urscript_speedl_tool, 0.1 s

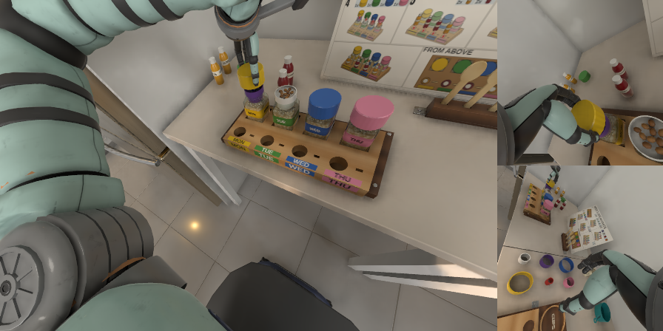R 600 59 -68, 0 100 0, -28 0 96, 64, tips 12 1 105, 18 78 105, 4 78 105. L -37 202 365, -1 100 0, 29 0 -96, 51, tips 13 -7 104, 18 -71 105, 3 -71 105. Base. Head 33 40. Camera 1150, -17 84 52, 98 20 0

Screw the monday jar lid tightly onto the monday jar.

speedl(in_tool([0.000, 0.000, 0.000, 0.00, 0.00, 0.00]), a=5) # right
rq_move(52) # right
set_thumb([0.000, 0.000, 0.000]) # right
set_index([0.000, 0.000, 0.000]) # right
set_middle([0.000, 0.000, 0.000]) # right
speedl(in_tool([-0.006, 0.005, 0.013, 0.00, 0.00, 0.00]), a=5) # left
rq_move(139) # left
set_thumb([0.000, 0.000, 0.000]) # left
set_index([0.000, 0.000, 0.000]) # left
set_middle([0.000, 0.000, 0.000]) # left
set_base([0.000, 0.000, 0.00])
set_head([0.00, 0.00])
